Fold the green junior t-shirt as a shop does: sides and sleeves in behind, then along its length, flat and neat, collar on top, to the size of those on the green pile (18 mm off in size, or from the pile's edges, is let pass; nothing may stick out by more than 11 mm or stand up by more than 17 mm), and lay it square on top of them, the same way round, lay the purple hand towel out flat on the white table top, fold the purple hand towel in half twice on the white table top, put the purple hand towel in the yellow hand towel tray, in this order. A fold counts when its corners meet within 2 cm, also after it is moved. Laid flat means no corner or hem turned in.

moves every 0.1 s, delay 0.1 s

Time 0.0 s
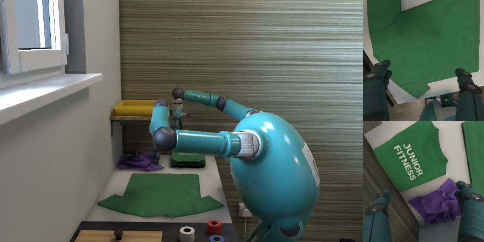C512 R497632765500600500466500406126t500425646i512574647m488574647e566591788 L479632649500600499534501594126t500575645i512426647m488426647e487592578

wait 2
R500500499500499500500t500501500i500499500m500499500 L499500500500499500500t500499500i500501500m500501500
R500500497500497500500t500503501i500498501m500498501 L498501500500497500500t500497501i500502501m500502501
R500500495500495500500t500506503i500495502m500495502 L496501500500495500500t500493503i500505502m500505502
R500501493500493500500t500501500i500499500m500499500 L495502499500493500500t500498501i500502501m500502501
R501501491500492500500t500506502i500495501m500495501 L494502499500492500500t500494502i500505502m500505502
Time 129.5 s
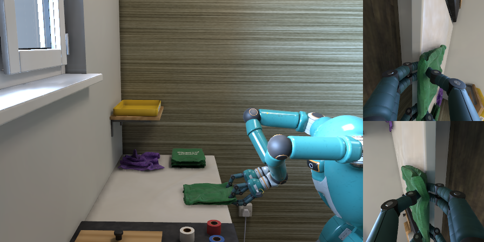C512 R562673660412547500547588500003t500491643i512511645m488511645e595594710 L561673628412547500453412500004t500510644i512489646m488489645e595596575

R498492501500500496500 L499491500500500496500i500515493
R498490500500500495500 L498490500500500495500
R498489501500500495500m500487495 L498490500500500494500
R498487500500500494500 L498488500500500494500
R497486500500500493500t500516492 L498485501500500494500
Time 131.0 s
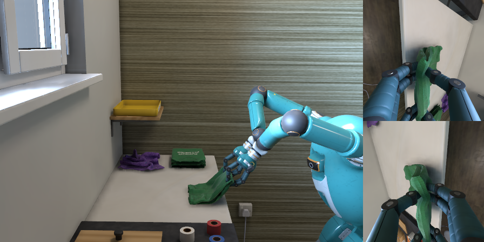C512 R557651660439579500579561500003t500491643i512511645m488512645e606565723 L557651628439579500421439500003t500509644i512488646m488489645e605569563

R496482500500500491500t500516492 L495483500500500491500e505491497
R496484500500500490500 L496483500500500491500e504493498
R495483500500500490500 L495482500500500491500m500515494e504493498
R495483500500500491500t500516492 L495483500500500490500e502495502
R495483500500500491500 L495484500500500490500
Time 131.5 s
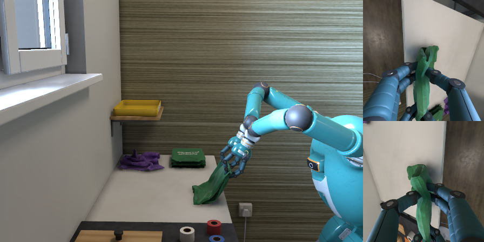C512 R555642660454589500589546500002t500492643i512511645m488512645e608562724 L555642628454589500411454500003t500509643i512488646m488489646e607565562

R495483500500500491500 L495483500500500491500i500516493
R495484500500500491500 L495484500500500491500
R495484500500500491500 L495484500499500491500
R496484500500500491500 L496484500500501492500
R497484500500500492500 L497483500500501492500
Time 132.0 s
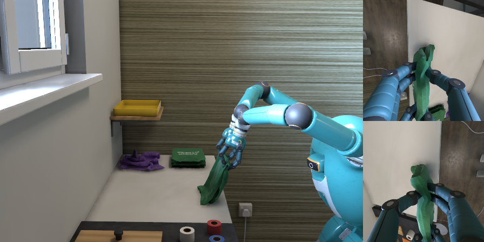C512 R553634660468595500595532500002t500492643i512511645m488512646e608562723 L552634628469595500405469500003t500509643i512488646m488489646e606565564

R497484500500500493500 L497483500500500492500
R497483500500500493500 L497483500500500493500
R497483500500500493500 L497484500500500494500
R498483500500500493500 L498483500499500494500
R498484500500500494500 L498483500499500493500
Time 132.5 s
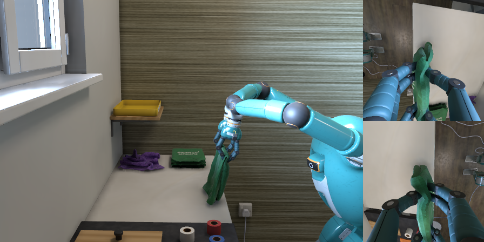C512 R551625660482598499598518500002t500492643i512511645m488512646e607562719 L551625628482598501402482500003t500509643i512488646m488489646e606564567

R498484500500500494500 L498484500500500494500t500483491
R498485500501500495500 L498486500500500495500
R498486500501500495500 L498486500500500495500
R499487500500500496500 L499487500500500496500
R499489500500501497500 L499489500500500497500
